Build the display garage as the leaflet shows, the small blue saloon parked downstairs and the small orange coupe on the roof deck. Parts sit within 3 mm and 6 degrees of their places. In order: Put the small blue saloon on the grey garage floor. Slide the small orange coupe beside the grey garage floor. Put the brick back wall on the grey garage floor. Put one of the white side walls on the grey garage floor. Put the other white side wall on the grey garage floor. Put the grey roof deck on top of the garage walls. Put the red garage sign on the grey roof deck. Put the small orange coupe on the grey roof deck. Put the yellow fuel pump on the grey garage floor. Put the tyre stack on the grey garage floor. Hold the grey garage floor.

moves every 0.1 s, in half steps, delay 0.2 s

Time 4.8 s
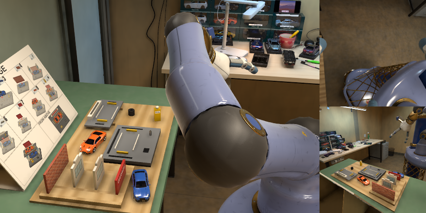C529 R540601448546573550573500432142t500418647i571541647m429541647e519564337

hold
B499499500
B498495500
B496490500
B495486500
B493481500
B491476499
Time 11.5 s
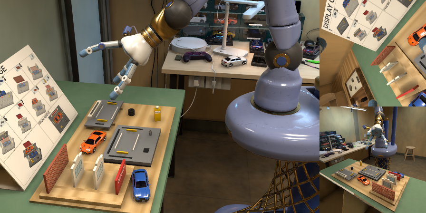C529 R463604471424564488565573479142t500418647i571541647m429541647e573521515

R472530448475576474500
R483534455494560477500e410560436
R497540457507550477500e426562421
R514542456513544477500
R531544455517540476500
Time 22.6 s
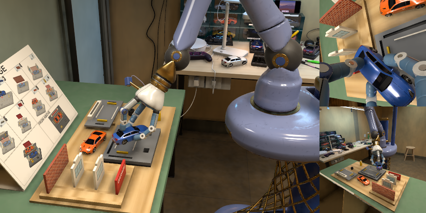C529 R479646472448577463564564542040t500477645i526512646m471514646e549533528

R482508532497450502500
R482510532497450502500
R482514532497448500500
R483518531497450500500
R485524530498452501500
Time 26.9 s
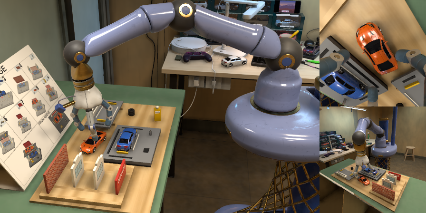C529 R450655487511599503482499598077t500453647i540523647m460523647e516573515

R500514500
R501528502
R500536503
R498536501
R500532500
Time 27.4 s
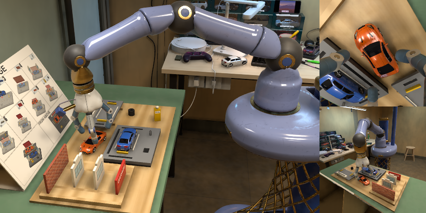C529 R450658487511599504482498598077t500453647i540523647m460523647e516574514

R500526500
R502516499
hold
R500500500
hold
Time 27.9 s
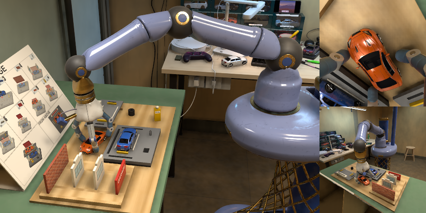C529 R450666487511599504482498598077t500453647i540523647m460523647e514578514

hold
hold
Rt500506500i495497500m505497500
Rt500511500i490494500m510494500
Rt500503499i496498499m504498499
Rt500504499i494496498m507496498
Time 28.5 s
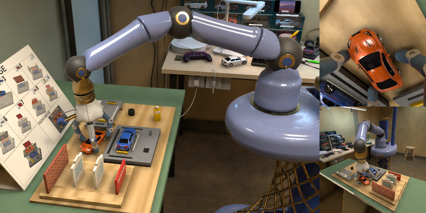C529 R450666488511599504482498598073t500456647i538522647m462522647e514578514

Rt500503499i494496498m506497498
Rt500507499i491495498m509496498
Ri491495498
Rt500505499i490495498
Rm507498499
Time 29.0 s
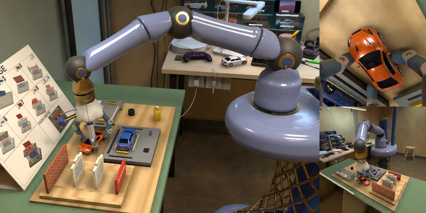C529 R450666487511599504482498598060t500463646i535519646m467517646e514578514

R500492500500498500500i490496498
R500478503500496500500
R499474508500488500500
R497486515500478500500m507500499
R495498516500474500500
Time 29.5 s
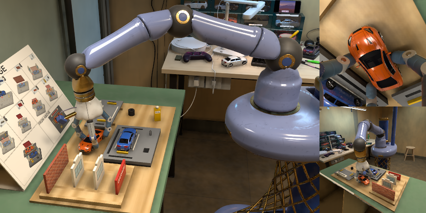C529 R450663488511599504480498598059t500464646i535519646m468516646e515577514

R497504515500478503500e498502517
R499504511500484503500
R499502506
hold
hold
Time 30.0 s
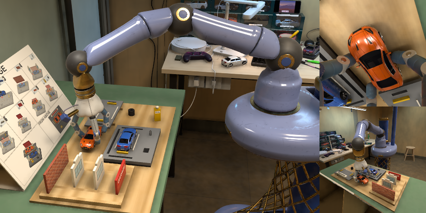C529 R449663491509599506462498592058t500465646i535519646m468516646e515576517

hold
hold
R501504502502500499500m508501499
R500510503503498498500
R500514503
R500512500
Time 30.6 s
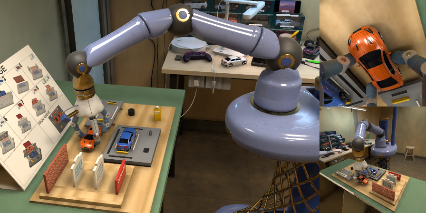C529 R449664492510599506462498592058t500465646i535519646m468516646e515577517

hold
Rt500502500
R500500500
hold
Rt500501500i492497499m506500499
Ri497499500m502500500
Rt500499500i501500500m499500500
Rt500498500i501501500m499501500
Ri501501500m498502500
Rt500497500i502501500m498502500
Rt500496500i503502500m497503500
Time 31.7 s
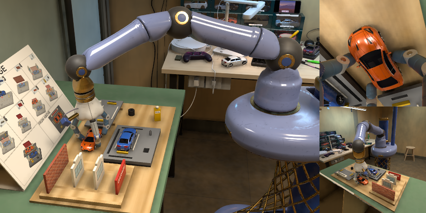C529 R449666492510599507461497592063t500463646i537520647m466517646e514578516

Rt500496500
Rt500497500i500501500m497502500
Rt500498500i498500500m498502500
Rt500498501
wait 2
R502478499t500506500i495498500m505498501
R498454494496500501500t500511500i490495500m510495501
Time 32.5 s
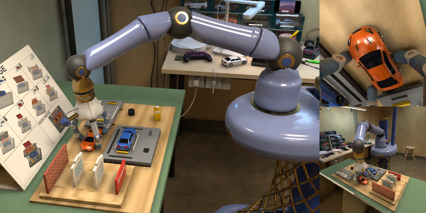C529 R449666492510599507461497592070t500457647i538522647m463521646e514579516

R490434477482502504500t500512500i489494500m510495500
R482430458467502506500t500512500i502501500m511494500
R476440443456502509500t500512500m511494500
R471456434449502512500t500507498i490494497m510495497
R470472429446504512500t500502500i497498500m501499500
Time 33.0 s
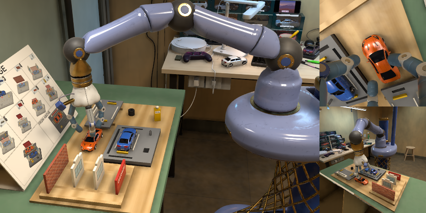C529 R446652485507599491462511592047t500472647i531518647m474515647e516574518

R470480429446504512500t500502500i492495500m502499500
R470486429444502513500i493496501
R469488431443502514500t500507497i490495497m509495496e492550542
R469488431444504513500t500517492i478488489m522487488e492564539
R470490432447504513500t500499501i498499501m499500501e491568527
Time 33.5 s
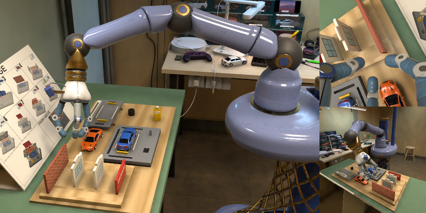C529 R438645465497585447460548578032t500478646i524514647m480511646e516578526

R477494447457504510500t500500501i498498500m500500501e495554516
R482496464468504507500t500490504i508504505m488507506
R490498480481502505500t500495502
hold
hold
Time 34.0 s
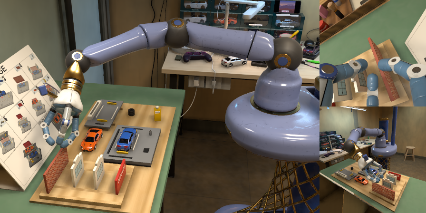C529 R432642450489559420458570558021t500481645i517509645m485509645e514591531

hold
R502518499i500500501
R502536499
R502544499
R501544502
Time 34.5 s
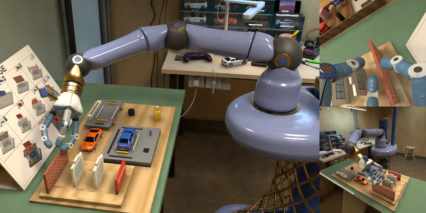C529 R432645450489558419457570557028t500478647i519511646m481511646e513594532

R501540502
R500534500
R500520500
hold
hold
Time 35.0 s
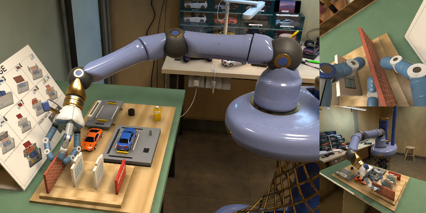C529 R432655450489558419457571556028t500478647i519511647m481511646e513600531

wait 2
Rt500503500i497498500m502499501
Rt500506500i495497500m504498501
Rm504498500
Rt500506500i495497500m505497500
Rt500506500i495497500m505497500
Rt500506500i495497500m505497500
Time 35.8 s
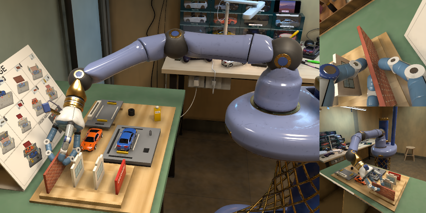C529 R432655450489558419457570557020t500483647i515509647m484509647e513600531

Rt500506500i495497500m505497500
Rt500500499i499499499m506497499
Rm506497499
Rt500499499m506497499
Rt500503499i495497498m503499498
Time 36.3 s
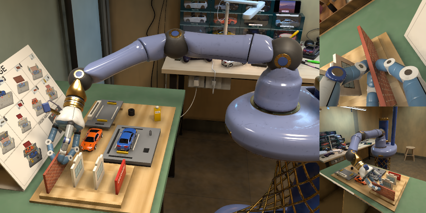C529 R432655450489558419457570557008t500489647i512507648m490505647e513600531

Rt500507497i489494495m507497495
Rt500510496i484492492m512494492
Rt500510495i484491490m514494491
Rm513495492
Ri484490490m512496493
